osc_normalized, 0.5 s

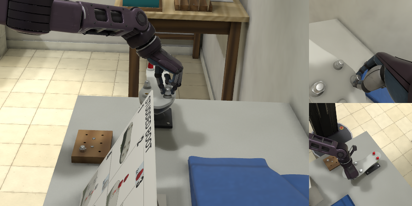R 638 -142 969, 0 0 -100, 100 1 0, 3, tips 12 28 105, 15 51 106, 6 37 59, -8 34 53, -18 33 48. Base. Camera 583 -1344 1499, 2 90 -43, 100 0 4

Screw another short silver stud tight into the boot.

[0.000, 0.000, 0.000, 0.000, 0.000, 0.000, 0.74, -0.052, -0.122, 0.037, 0.004, 0.118, 0.036, 0.000, 0.000, 0.000, 0.000, 0.000, 0.000, 0.000, 0.000, 0.000, 0.000, 0.000, 0.000]
